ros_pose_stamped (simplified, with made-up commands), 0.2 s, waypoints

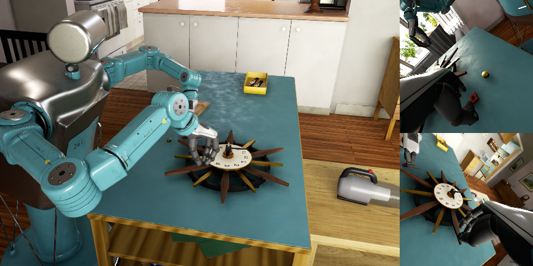R 617 -101 143, 0 0 -100, 71 70 0, 7, tips 15 36 124, 24 58 125, 6 57 125. L 479 270 18, 0 1 -100, -23 97 1, 17, tips 18 -25 106, 17 -69 108, 6 -43 74. Base. Camera 772 -893 655, -18 87 -47, 98 21 1
right_pose: {position: {x: 0.6175, y: -0.1008, z: 0.1430}, orientation: {x: -0.386, y: -0.922, z: 0.001, w: 0.000}}
right_gripper: {position: 0.0066}
right_thumb: {thumb_x: 0.0150, thumb_y: 0.0359, thumb_z: 0.1243}
right_index: {index_x: 0.0241, index_y: 0.0577, index_z: 0.1252}
right_middle: {middle_x: 0.0060, middle_y: 0.0572, middle_z: 0.1247}
left_pose: {position: {x: 0.4792, y: 0.2697, z: 0.0180}, orientation: {x: -0.113, y: 0.994, z: 0.004, w: 0.000}}
left_gripper: {position: 0.0167}
left_thumb: {thumb_x: 0.0175, thumb_y: -0.0246, thumb_z: 0.1064}
left_index: {index_x: 0.0171, index_y: -0.0690, index_z: 0.1076}
left_middle: {middle_x: 0.0064, middle_y: -0.0435, middle_z: 0.0740}
base: {forward: 0.0000, left: 0.0000, turn_left: 0.000}

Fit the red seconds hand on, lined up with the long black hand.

right_pose: {position: {x: 0.6177, y: -0.1009, z: 0.1427}, orientation: {x: -0.386, y: -0.922, z: 0.002, w: 0.000}}
right_gripper: {position: 0.0063}
right_thumb: {thumb_x: 0.0150, thumb_y: 0.0360, thumb_z: 0.1238}
right_index: {index_x: 0.0242, index_y: 0.0579, index_z: 0.1253}
right_middle: {middle_x: 0.0059, middle_y: 0.0574, middle_z: 0.1248}
left_pose: {position: {x: 0.4750, y: 0.2689, z: 0.0021}, orientation: {x: -0.120, y: 0.993, z: 0.001, w: -0.003}}
left_gripper: {position: 0.0123}
left_thumb: {thumb_x: 0.0175, thumb_y: -0.0286, thumb_z: 0.1064}
left_index: {index_x: 0.0171, index_y: -0.0650, index_z: 0.1076}
left_middle: {middle_x: 0.0064, middle_y: -0.0434, middle_z: 0.0733}
